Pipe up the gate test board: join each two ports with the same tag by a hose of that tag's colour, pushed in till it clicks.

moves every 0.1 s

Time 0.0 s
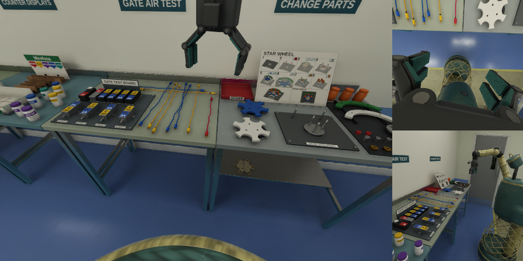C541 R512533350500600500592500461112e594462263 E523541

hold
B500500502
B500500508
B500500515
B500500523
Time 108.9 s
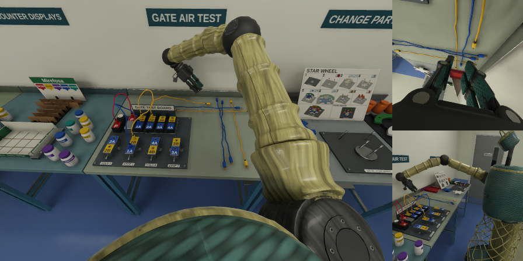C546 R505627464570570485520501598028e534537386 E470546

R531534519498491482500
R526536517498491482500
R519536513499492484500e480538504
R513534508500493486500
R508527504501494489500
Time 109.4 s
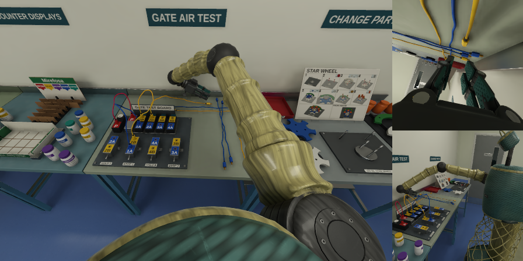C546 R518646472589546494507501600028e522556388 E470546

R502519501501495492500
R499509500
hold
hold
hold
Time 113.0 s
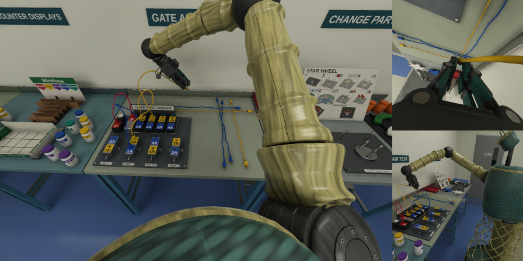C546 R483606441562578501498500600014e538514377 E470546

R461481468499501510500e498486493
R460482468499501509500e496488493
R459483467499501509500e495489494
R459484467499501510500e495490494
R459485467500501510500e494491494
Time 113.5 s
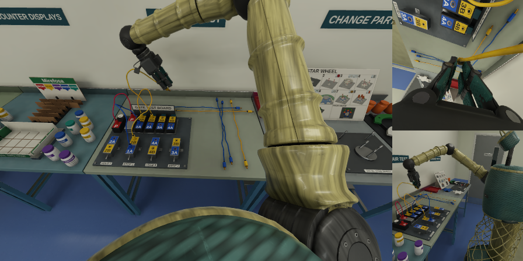C546 R461597423547588500499500600014e537507373 E470546

R459486466500501509500e493492494
R459487466499500510500e492492495
R458488467499500510500e492493495
R458488467499501510500e490494495
R458489466499501511500e490494495
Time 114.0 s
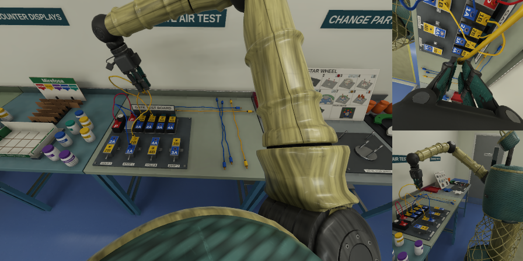C546 R439589405531595500500500600014e531502370 E470546

R458490465500501511500e491495495
R458493465500501511500e490497496
R458496466499501512500e490498497
R458502466499501513500e491500499
R459510467500501514500e491503501
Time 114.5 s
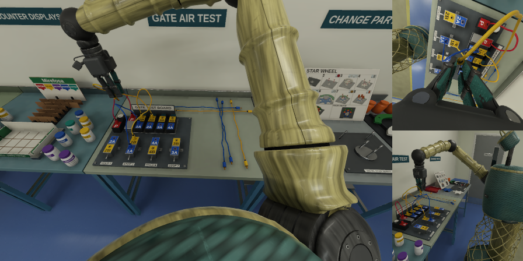C546 R416586386510599499502501600014e526500368 E470546

R463521470500501514500e492508504
R467531474499500514500e494513507
R475542480499500514500e497517510
R482549486500501513500e499521512
R488552491500501512500e500522513
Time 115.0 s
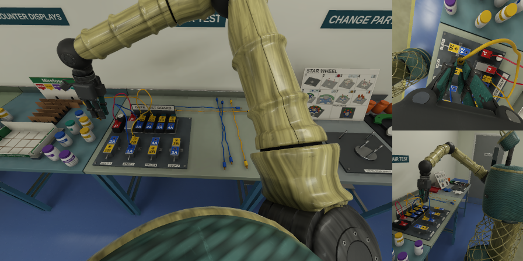C546 R400604373486599499503501600014e522506371 E470546

R492554494500501511500e500523513
R495554496500500510500e500524513
R497554498500500510500e499524512
R498548499500501509500e498521510
R500541500500501507500e497518508
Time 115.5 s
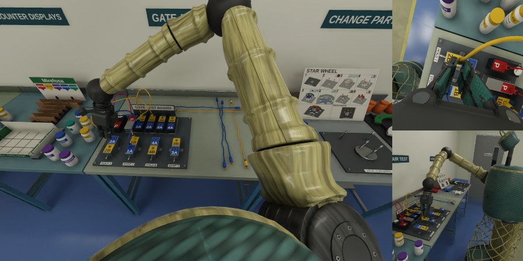C546 R397632371469595500504502600014e521518377 E470546

R501531500500500505500e497513505
R500520500e498510504
R500510500e499506502
R500503500500500501500e500502501
Re501502501
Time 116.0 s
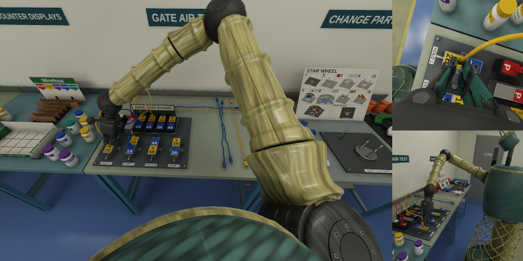C546 R398641371464593500504502600014e520523379 E470546

hold
hold
hold
hold
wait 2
R500501500
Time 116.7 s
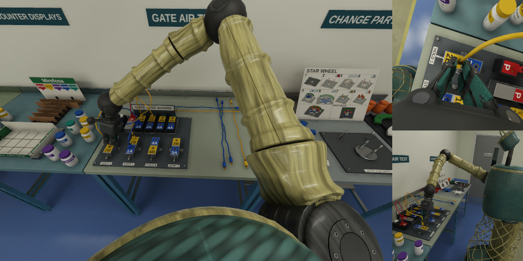C546 R398641371464593500504502600014e520523379 E470546

R500504498
R499507496500500501500
R499508497
R499507499
R500506500
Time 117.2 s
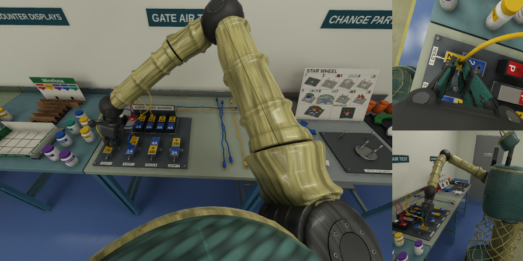C546 R397645370463593500504502600014e518523379 E470546

R501507500
R500508500
R500510500
hold
R500507500
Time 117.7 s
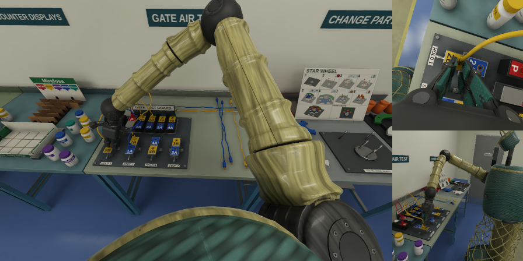C546 R397647370462592500504502600014e517524379 E470546

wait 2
R500510500
R501515500e495508502
R501520499e493510502
R501523499e491511502
R500521500e491510502
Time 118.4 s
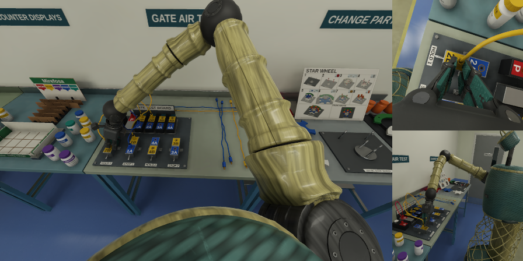C546 R397649371460591501504501600014e517525380 E470546

Re490509501
hold
hold
R501510499
R501503499e497503500
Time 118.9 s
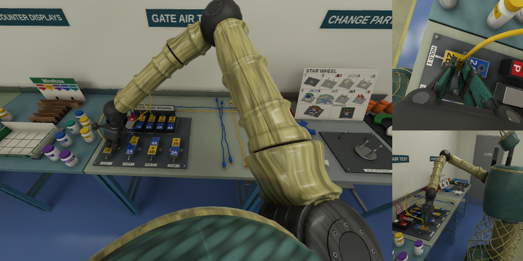C546 R397649371460591501504501600014e517525380 E470546

R501500499500499496500e499503501
R500498499
R500498499
hold
hold
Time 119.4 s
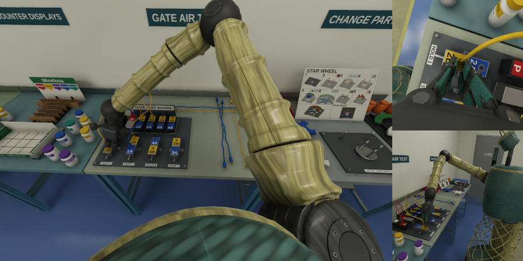C546 R398648370463593501504501600014e517525379 E470546

R501499499500500500514
hold
hold
hold
R500498500
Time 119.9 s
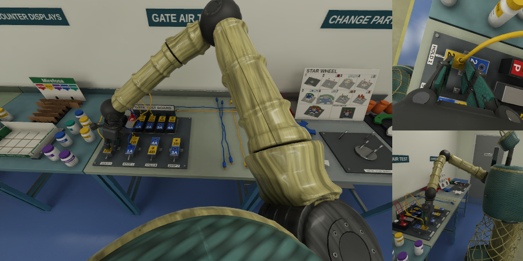C546 R398648370463593501504501600028e517525379 E470546

R500492500
R499484499499501498500
R499477499499503496500
R499466499500506494500e500479490
R500456498500508492500e499474487
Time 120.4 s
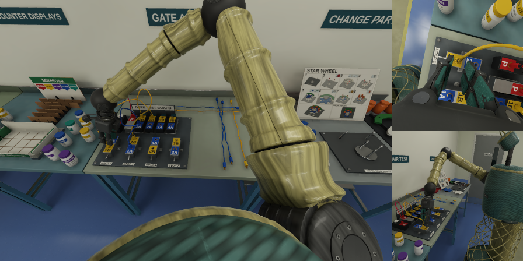C546 R398634370470595502511501599028e518518376 E470546

R501449497499509490500e498471485
R502447497498510490500e497471484
R504447497497510489500e497472483
R507448497497511488500e497474483
R511449496496512487500e498476483
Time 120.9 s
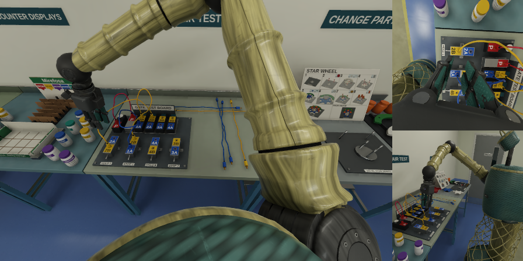C546 R400609369487599502528501596028e517503368 E470546

R516453496496513487500e500477484
R523461495495513487500e504481488
R530470495494513487500e509485491
R537481496493513487500e513489495
R541490495493513487500e517493498
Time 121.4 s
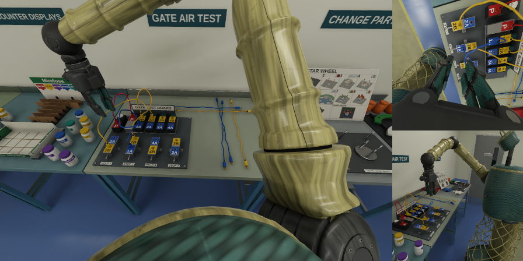C546 R416589366512599491553501585028e521493362 E470546

R545498494492513488500
R549504494491513488500
R552507495491513489500e528502506
R553510495491513489500e532505508
R554512495491512490500e534507508
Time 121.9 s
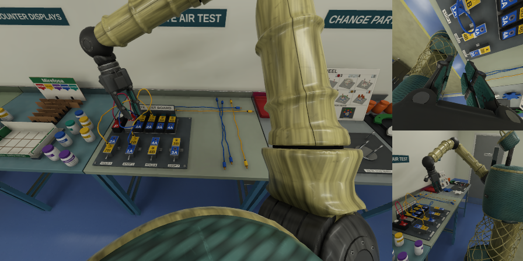C546 R443592362527592471572501570028e536492364 E470546

R553513494491511491500e536508508
R552513494490511491500e537510508
R553514495490511492500e538511507
R552516496490511493500e540513506
R552516495490511493500e541515506
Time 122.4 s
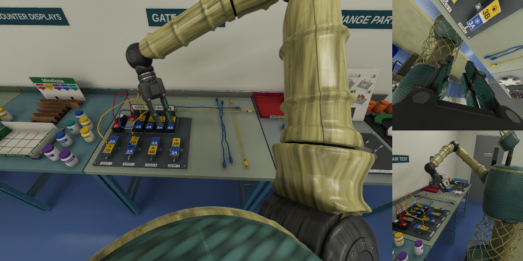C546 R469598360530582451584501555028e558498367 E470546

R552517495490511493500e542517505
R551519496490510494500e543519503
R550521496490510495500e543522502
R550522496490510495500e544524502
R549523495490510495500e543525501
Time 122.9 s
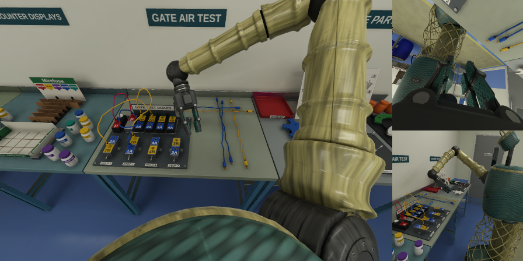C546 R500610357526566430594501535028e582509369 E470546

R547526496489510496500e542527499
R545528496489511496500e540530498
R543530496489510496500e539531497
R540532497489510497500
R537536497489510498500
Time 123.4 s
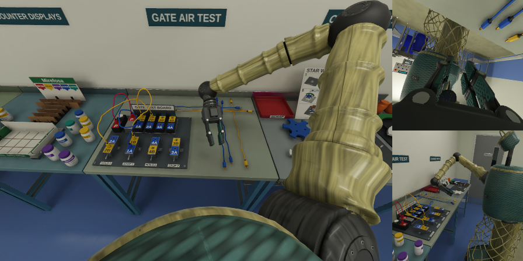C546 R523626355512548413599501515028e604525368 E470546

R532540497489510499500e525535500
R527543498490510499500e519536502
R520541499491509499500e511531504
R512535500492508499500
R506527499494506500500
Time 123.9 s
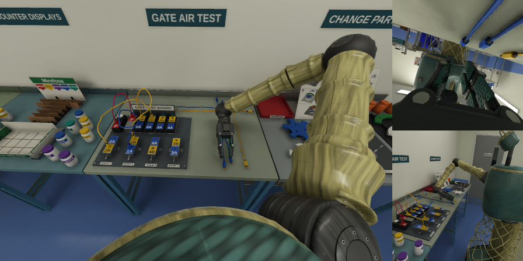C546 R535648355497531405600500497028e612543369 E470546

R502518499497504500500
R501508500499502500500
R500502500
hold
R499499499
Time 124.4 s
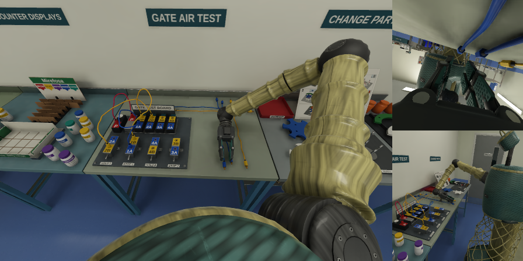C546 R536652355494529404600500494028e611546371 E470546

hold
hold
R496505498500500500496
R494510497
R495511498
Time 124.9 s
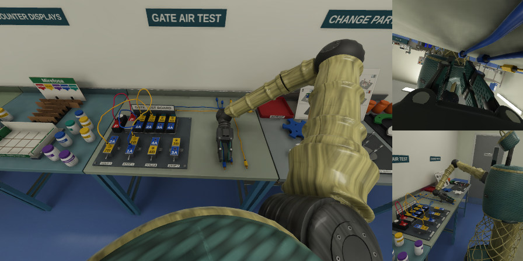C546 R535654354495529404600500494024e609547372 E470546

R498510499
R500507500
R500503500500500500476e502504500
R500501500
R501500499
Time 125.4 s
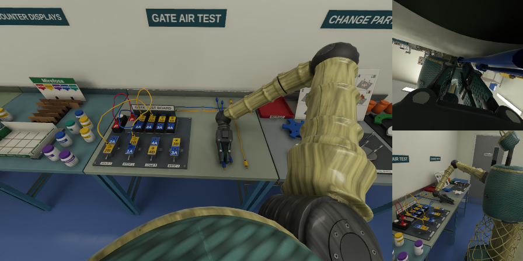C546 R534657354495528404600501495015e608550373 E470546

hold
hold
hold
R499490500503499499500
R498478500506497499500
R494466500508495500500
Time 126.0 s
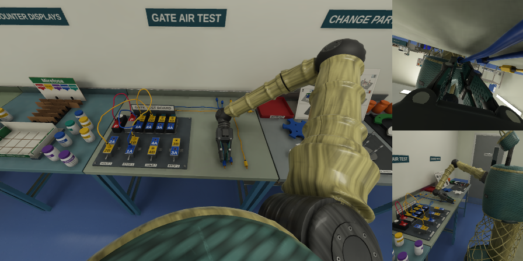C546 R534653354496533406600500496015e610545371 E470546

R490459502510494500500e508472487
R485456507512493500500e501469489
R480455510512492500500e492467493
R474458514513492500500e483467497
R469462518513492501500e478467499
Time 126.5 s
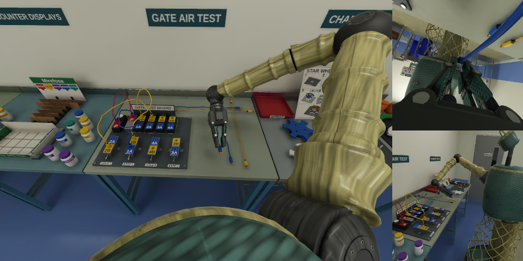C546 R525629359508553416600500510015e608528366 E470546

R466467520513492502500e472469502
R463472522514492503500e469470502
R461476524514492503500e466474503
R460479525514492503500e464477503
R459483526514492504500e463479504
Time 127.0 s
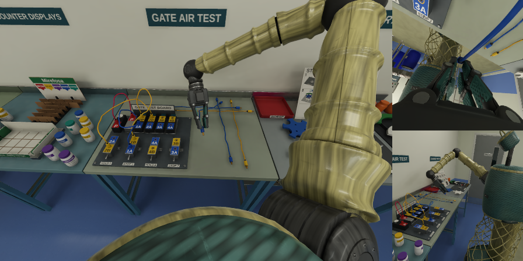C546 R507615371517572432597500524015e590512367 E470546

R458487527514492504500e463482504
R457492528514492505500e463486504
R456496528514492505500e464489504
R456500528515492506500e465492504
R456504528515491507500e467494504
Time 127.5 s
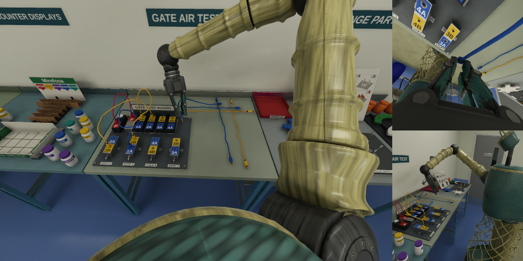C546 R481610387519589459591499540015e569505370 E470546

R459509527515491507500e469497504
R461514525515491508500e473500504
R464520522514491509500e478503504
R468524519514491509500e481504504
R471527515514491509500e485505505
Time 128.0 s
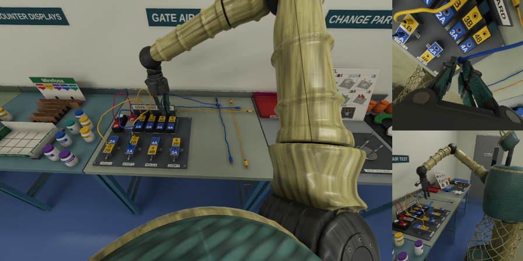C546 R462617400511598484584499554015e554505372 E470546

R474530512514491510500e487506505
R476532509513491511500e489506504
R478531507513491511500e490506503
R478527505513492511500e490505503
R479522503511492511500e490503502
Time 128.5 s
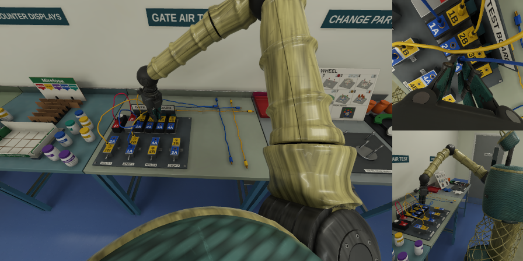C546 R446634406492599511573498569015e546508375 E470546

R482514501509493509500e491500500
R486508501507495507500
R493503500503497504500
hold
R501501500
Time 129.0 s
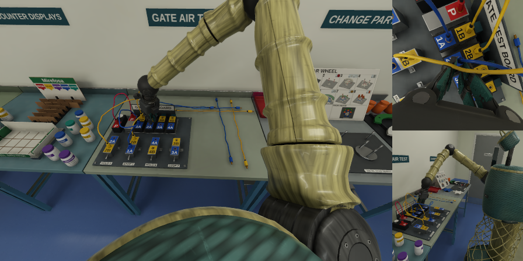C546 R439638406480596519567499574015e543508375 E470546

hold
hold
hold
hold
hold
hold
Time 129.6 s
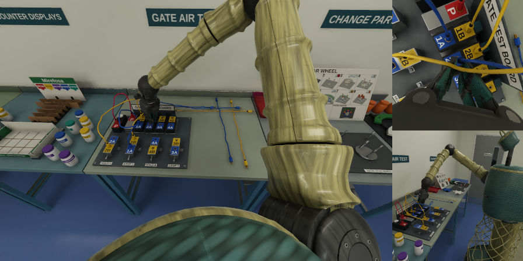C546 R440639406480596519567499574015e543508375 E470546

R499504498502500501500
R499509497
R499509498502500500500
R499506500
R500505500
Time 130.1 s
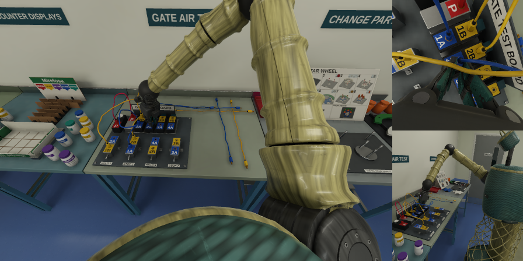C546 R439643406480595522567498574015e540508374 E470546

R500506500
R500507500
R500509500
R500509500
hold
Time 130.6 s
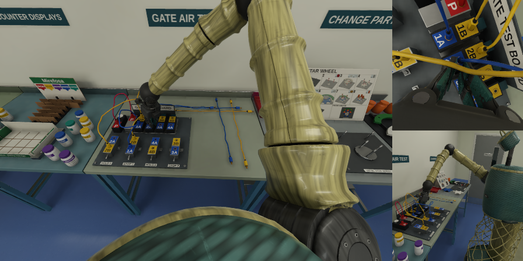C546 R439644406479595522567498574015e539508375 E470546

hold
R500510500
R500515500e497511506
R501520500e496512507
R501523500
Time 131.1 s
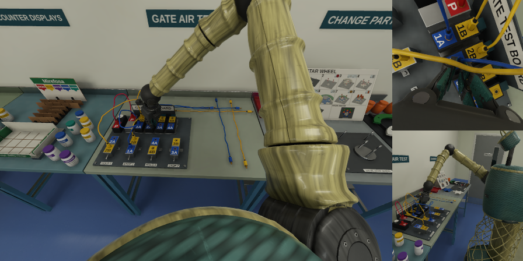C546 R439646406477594524567497574015e538509376 E470546

hold
R500521500
R501518500
hold
R501517500
R501510500
